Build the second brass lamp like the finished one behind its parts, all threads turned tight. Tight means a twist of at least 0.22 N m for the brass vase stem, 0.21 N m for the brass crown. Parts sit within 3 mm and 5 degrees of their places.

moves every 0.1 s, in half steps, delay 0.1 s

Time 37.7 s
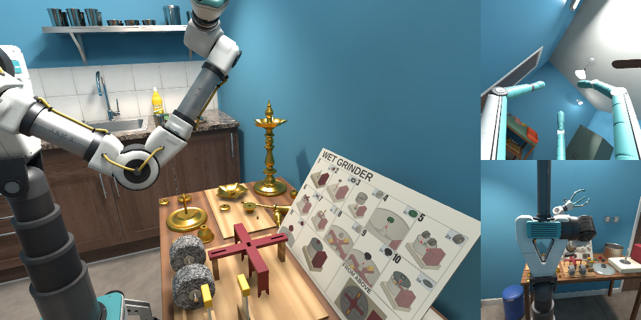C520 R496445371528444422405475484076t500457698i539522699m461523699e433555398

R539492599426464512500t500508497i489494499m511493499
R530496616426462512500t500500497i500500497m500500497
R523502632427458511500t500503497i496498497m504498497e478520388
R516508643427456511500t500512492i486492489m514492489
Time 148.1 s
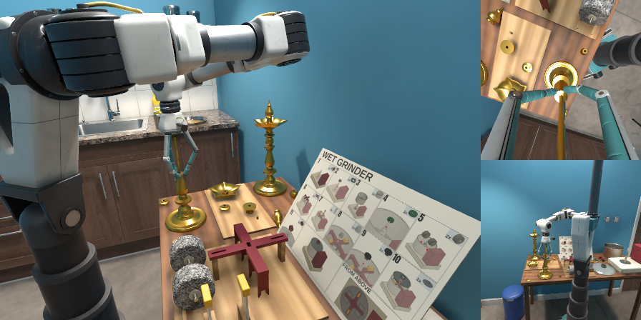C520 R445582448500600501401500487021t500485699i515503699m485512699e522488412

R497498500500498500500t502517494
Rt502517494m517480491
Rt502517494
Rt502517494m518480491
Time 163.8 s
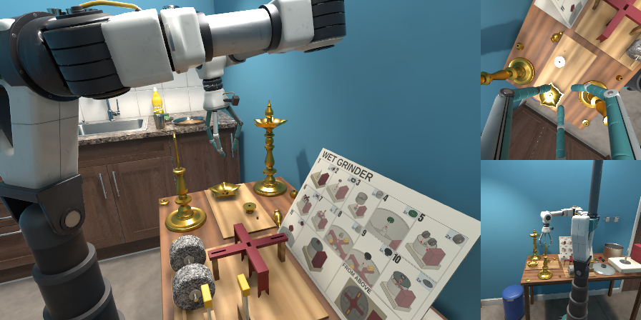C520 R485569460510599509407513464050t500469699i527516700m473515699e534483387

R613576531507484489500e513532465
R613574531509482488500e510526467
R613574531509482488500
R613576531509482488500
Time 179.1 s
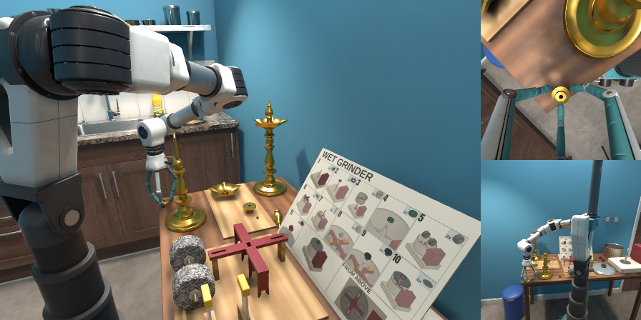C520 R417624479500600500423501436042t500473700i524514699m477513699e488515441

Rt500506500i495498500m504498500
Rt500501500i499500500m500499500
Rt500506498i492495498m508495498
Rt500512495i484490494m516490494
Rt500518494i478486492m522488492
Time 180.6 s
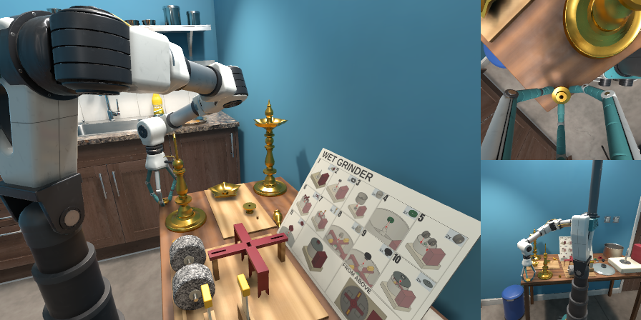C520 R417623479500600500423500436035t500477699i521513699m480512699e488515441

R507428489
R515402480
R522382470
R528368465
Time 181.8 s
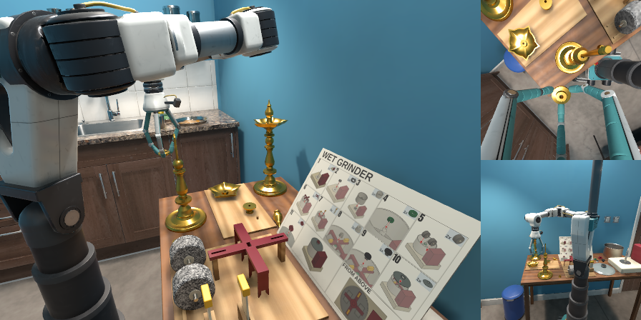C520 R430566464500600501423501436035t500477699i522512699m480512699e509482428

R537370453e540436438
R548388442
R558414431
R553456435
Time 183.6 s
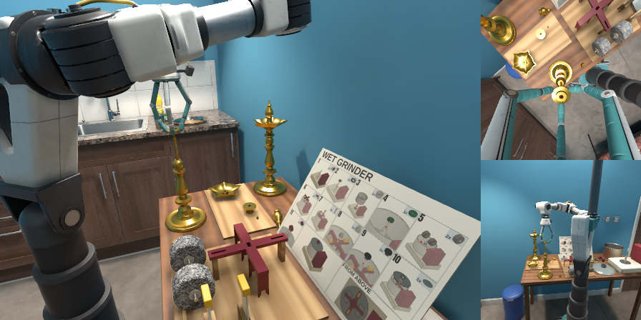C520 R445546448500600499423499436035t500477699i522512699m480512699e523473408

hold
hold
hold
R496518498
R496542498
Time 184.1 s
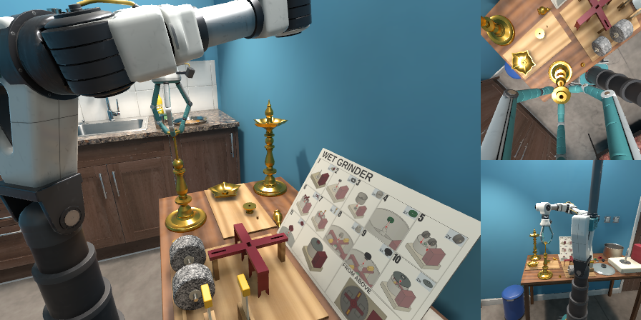C520 R445546448499600499422499437035t500477699i522512699m480512699e523473408

R496568498m519487493
R497580500e507538502
R497578500e504534502
R499568498
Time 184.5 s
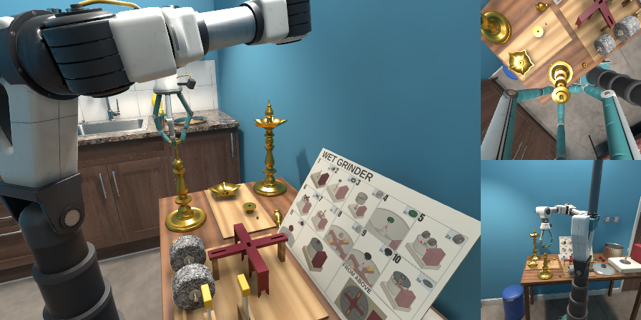C520 R445556448499600499422499437035t500477699i522512699m480512699e523478409

R496548498
R496530498t500511497i483490494m515491495
Rt500504499i494496498m505497498
Rt500499500i501500500m499500500
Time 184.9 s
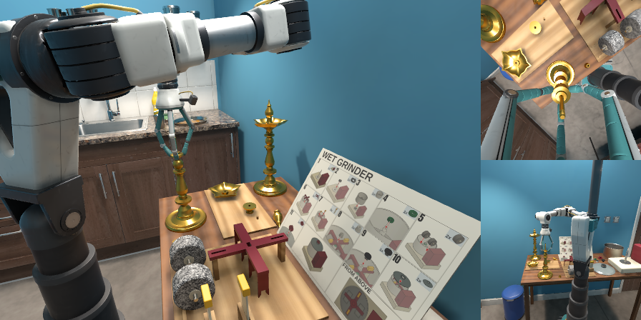C520 R445566448499600499423499437035t500476699i522512699m480512699e523482410

R497500500t500499500i501501500m499501500
Rt500499500i501501500m499501500
Rt500498500i502501500m498501500
Rt500494500i505502500m495503500
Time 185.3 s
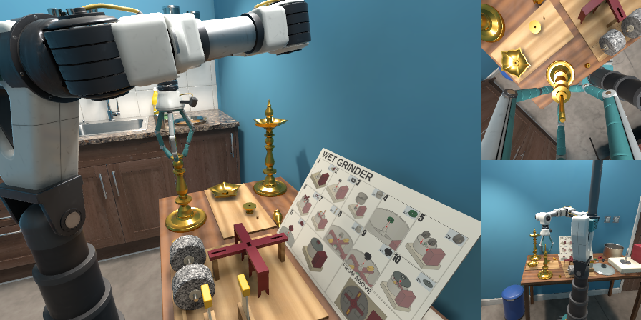C520 R445567449499600499423499437040t500474699i524514700m478513699e523482410

Rt500494500i505502500m494503500
Rt500496500i503502500
hold
hold
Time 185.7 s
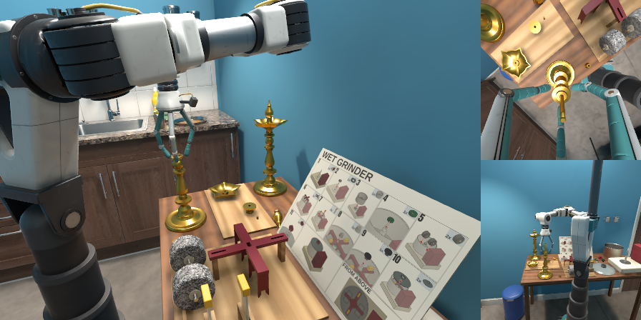C520 R445567449499600499422499437053t500468699i529516700m472516699e523482410

hold
R496472498t500494500i504503500m495503500
R496444498
R497406500
R503388500
R530390502i501500500
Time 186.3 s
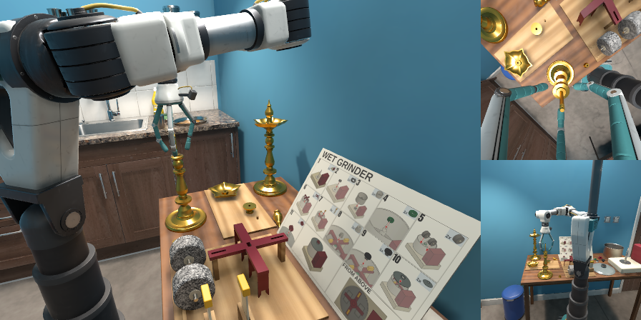C520 R444560449499600499422499437063t500462699i532519700m467519699e523479409

R559412504
R589458506e543498418
R606508508
R605554507
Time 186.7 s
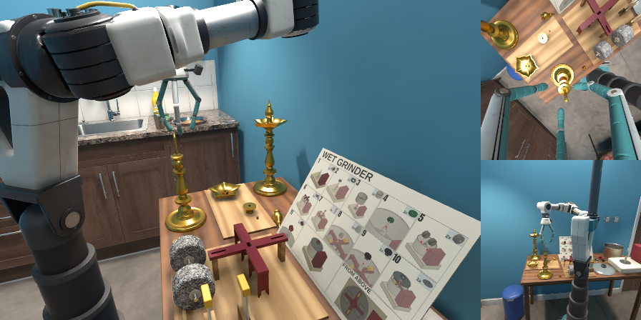C520 R453544450499600499422499437064t500462699i533519700m467519699e527474401

R596584509502498499500
R582600507
R573608506
R571610506
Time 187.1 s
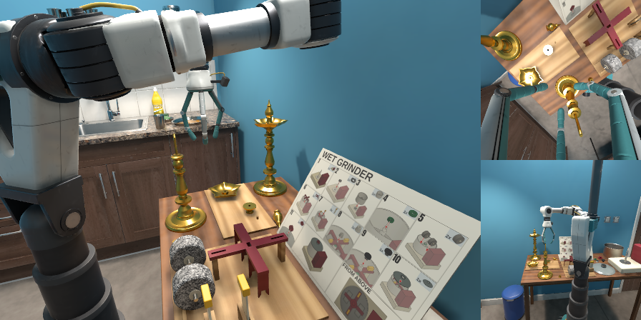C520 R470556451499600499423499436064t500462699i533519700m467519699e533482389

R571612506e516544459
R571612506
R571612506
R569612504
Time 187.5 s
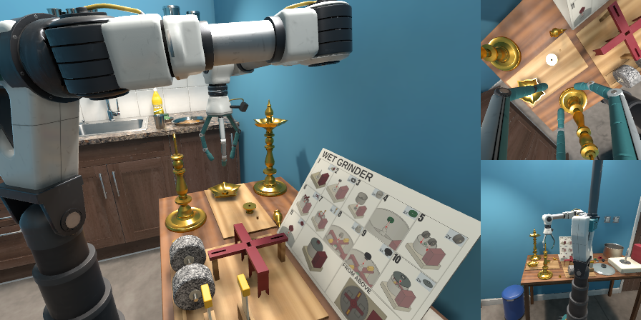C520 R482575452499600499423499436064t500462699i533519700m467519699e536490383

R569612504
R569610504
R565604505e501532492
R548588503503500498500
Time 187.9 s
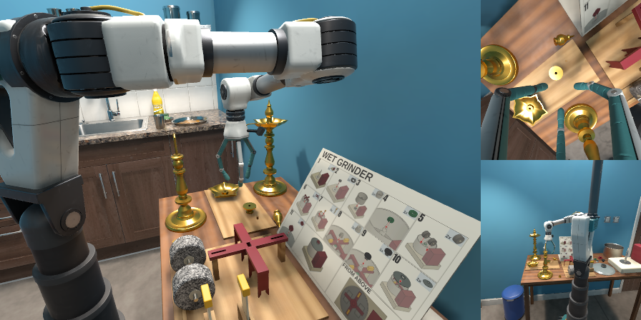C520 R494594453499600499423499436064t500462699i533519700m467519699e537497380

R530568502
R510540500
hold
hold
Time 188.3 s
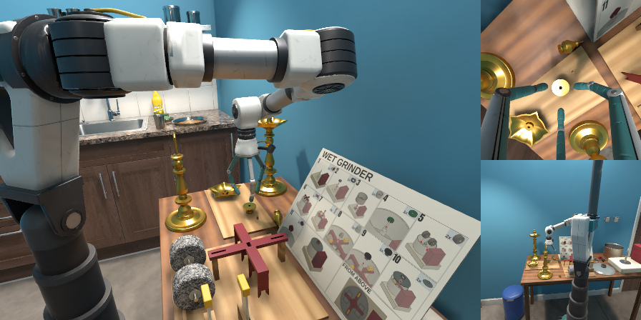C520 R501608454500600500423500436064t500462699i533519700m467519699e537501380

hold
hold
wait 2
R497522500499502498500i499499500m501499500
R497546500t500505499i493496498m506496499
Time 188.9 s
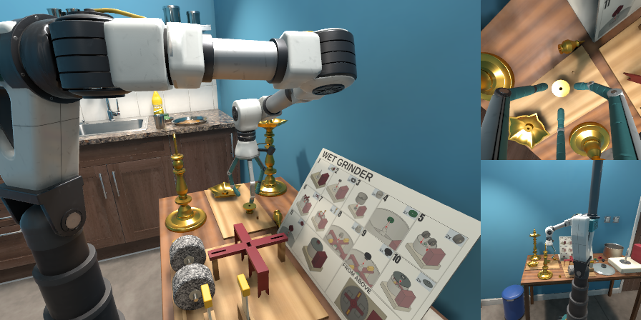C520 R501608454500600501423500436064t500462699i533519700m467519699e537501380

R497558500t500502500i498499500m501499500
R497550500t500503500i497498500m503498500
R497530500t500500501i501501501m499501501
R496514498500500500500
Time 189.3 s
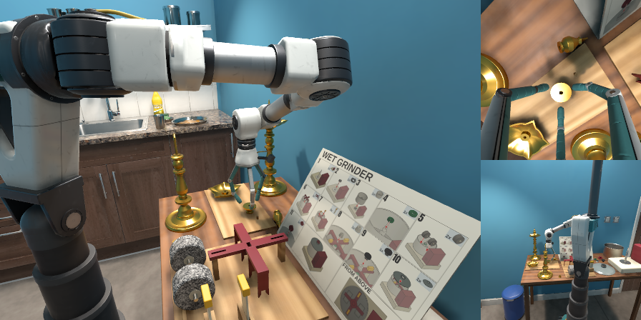C520 R501616454500600500423500437057t500465699i530517699m470517699e536505382

R497502500
Rt500503500i498499500m502499500
Rt500505500i496497500m504497500
Rt500505500i496497500m504497500
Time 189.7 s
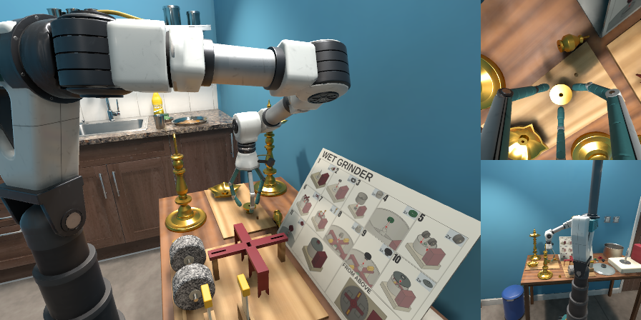C520 R501618454500600500423500437056t500466700i529517700m470517700e535505383

Rt500505500i496497500m504497500
Rt500505500i495498500m505498500
Rt500501500i495498500m505498500
Rt500503499i496498499m504498499
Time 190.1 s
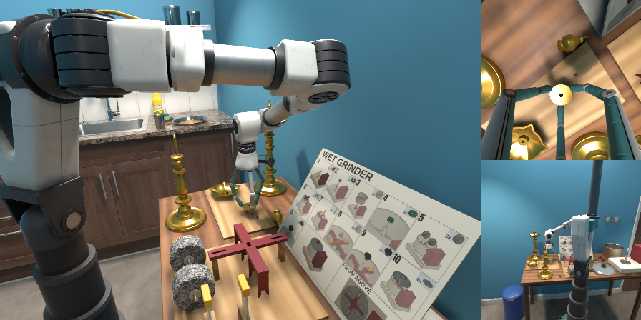C520 R501618454500600500423500437044t500472700i524514700m475514700e535505383

Rt500509497i489493496m511493496
Rt500515496i483490494m517490494
Rt500516496i482489494m519489494
Rt500515496m518489494
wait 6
R499492498
R499488498
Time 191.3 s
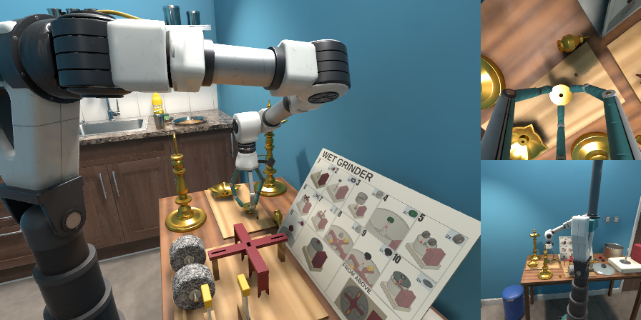C520 R501618454500600500423500437041t500473699i523513699m476514699e535506383

R499480498
R497470500
R492452499
R483432501m517487494
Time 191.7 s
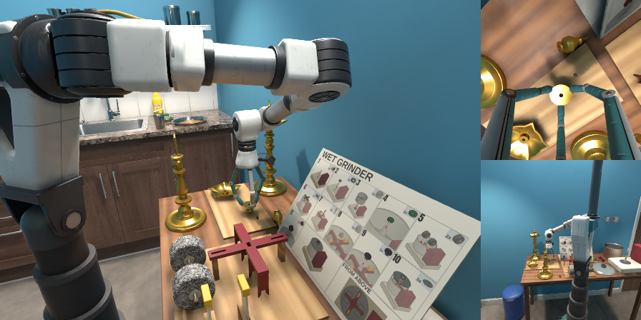C520 R501616454500600499423500437041t500473699i523513699m476514699e536505382

R466408496
R449390494e504462492
R438378493e502456499
R434374493e501452502
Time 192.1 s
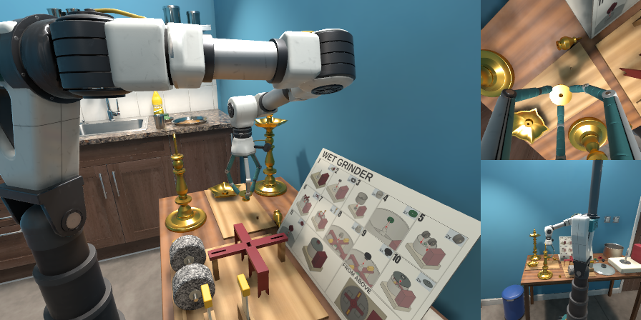C520 R497603454500600500422500437041t500473699i523513699m476514699e536500380

R431374493
R433376492
R431376490
R433374492
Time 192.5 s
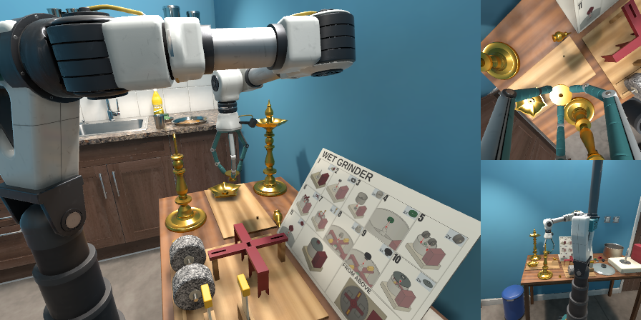C520 R486583453500600500423500437041t500473699i523514699m476513699e536492382

R433374492e489454524
R431374493e489446524
R431376493
R428376493
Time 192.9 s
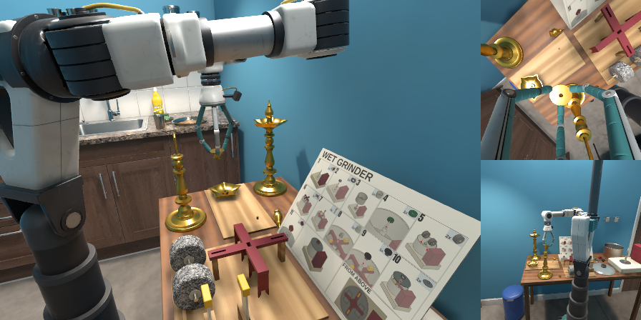C520 R476562452501600500422500437041t500473699i523514699m476513699e534485387

R421384491
R413394490
R396420488
R386450488e458456566
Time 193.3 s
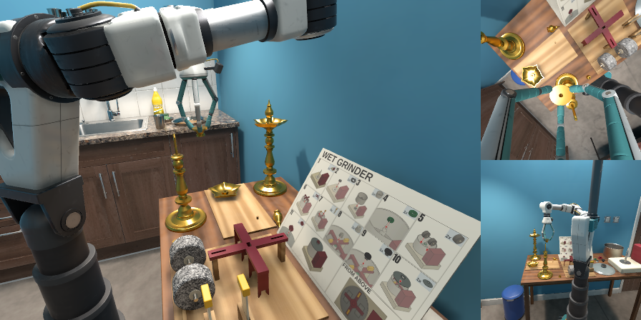C520 R463543450500600500422500437041t500473699i523514699m476513699e530475394

R400484489i483488494m518488494
R427506491
R461512492
R483508495
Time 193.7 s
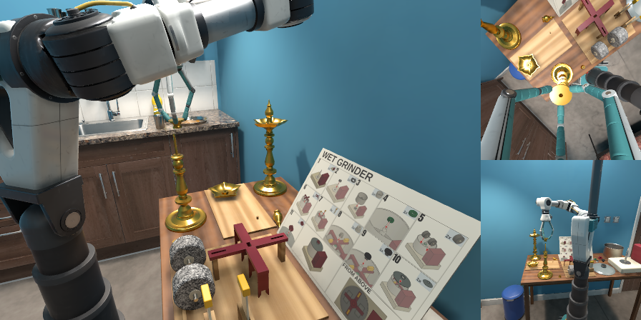C520 R447537449501600500423501437041t500473699i523513699m476514699e523469405

hold
hold
hold
hold
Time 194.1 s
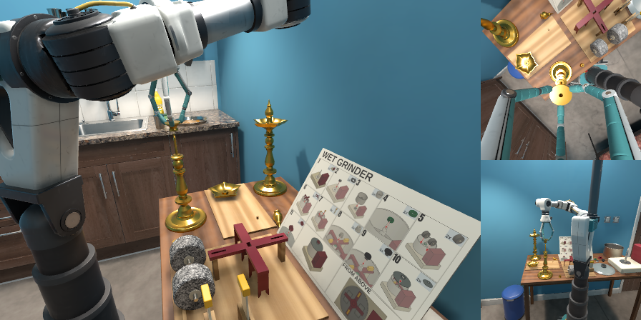C520 R445539448500600500423500437041t500473699i523513699m476514699e522469407

hold
R496506498
R493514498
R493520498
R493518498
R496512498
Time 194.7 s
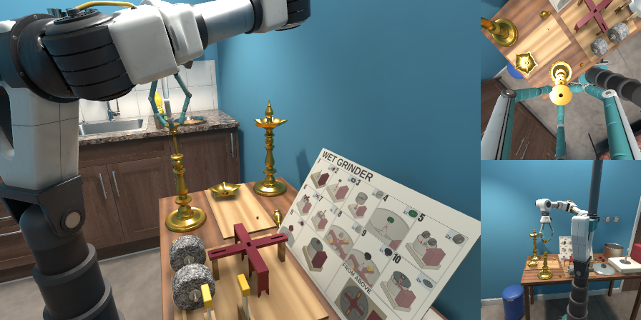C520 R445541448500600500423500437041t500473699i523513699m476514699e522470407

hold
hold
hold
hold
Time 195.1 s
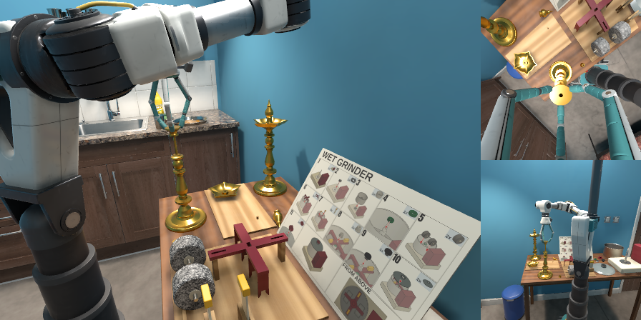C520 R445543448500600500423500437041t500473699i523513699m476514699e522471407

R496522498
R496550498
R497572500
R497576500
R496560498
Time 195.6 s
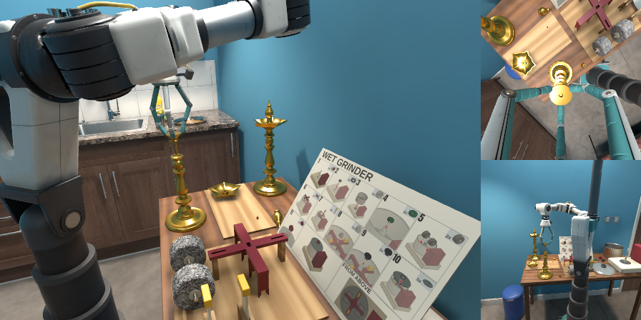C520 R445549448500600499423500437041t500473699i523513699m476514699e523474408

R496542498t500510498i487491496m513490496
R496520498t500503499i496497499m504497499
Rt500499500i501500500m499500500
R497500500t500499500i501501500m499501500
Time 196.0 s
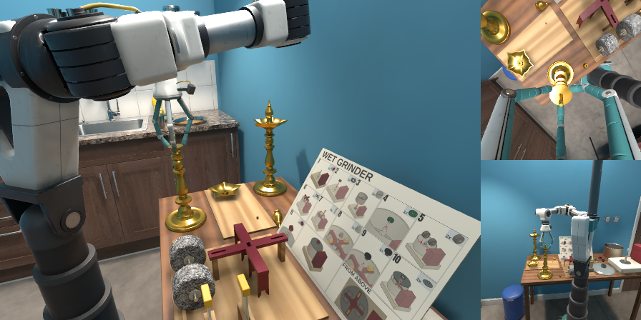C520 R445558448500600499423500437042t500472699i524513699m476514699e523479409

R497498500t500499500i501501500m499501500e502494493
Rt500498500i502501500m498501500
Rt500495500i505503500m495503500
Rt500494500i506504500m494503500
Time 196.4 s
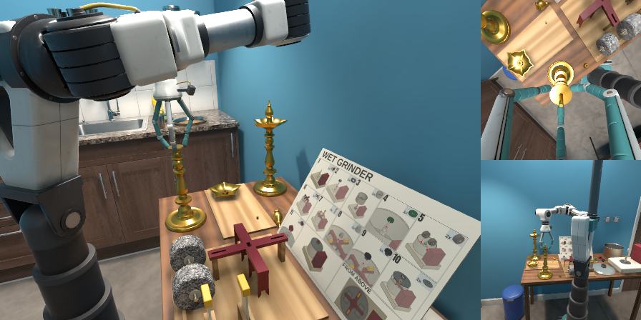C520 R444558448500600500423500437048t500469699i526515699m473515699e523478409

Rt500495500
Rm498501500
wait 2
R497470500
R498442501t500502500i498499500m502499500
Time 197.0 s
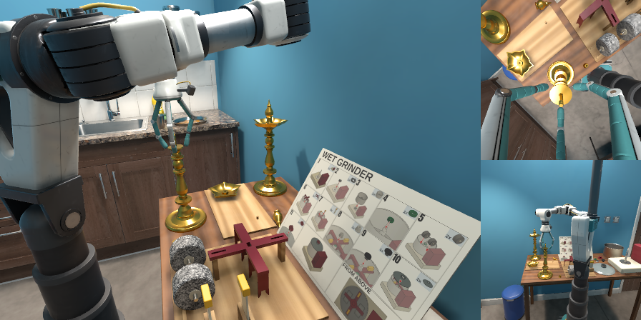C520 R444558448500600500423500437060t500463699i532518699m468518699e523478409

R511414517t500508500i493496500m507496500
R524410534t500511500i490494500m510494500
R545444561t500502500i497499500m503499500
R560492580t500506499i491495498m509495498
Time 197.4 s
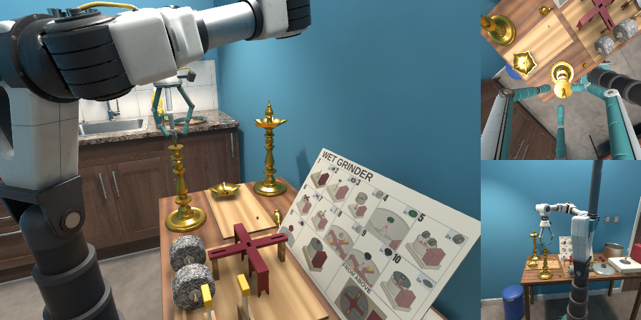C520 R446547451500600500423500437045t500471699i525514699m475514699e523473408

R564548585t500504500i497498500m503499500
R559582578t500505499i494497499m506497499e508544504
R550604567t500500501i501501501m499501501e506550508
R544614559e503552510
